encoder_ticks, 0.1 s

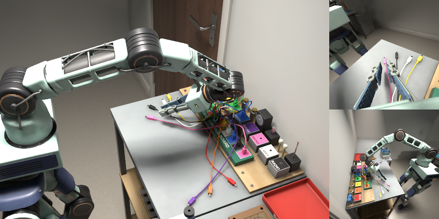R joints 14 67 17 66 13 93 30, 477 83 66, -64 47 -61, 58 81 2, 17. Torso joints 398. Base. Camera 159 -909 1009, 22 71 -67, 95 -30 0
2204,2807,2242,2797,2191,3109,2395,17,398,0,0,2048

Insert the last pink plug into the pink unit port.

2203,2846,2239,2768,2199,3123,2401,17,398,0,0,2048
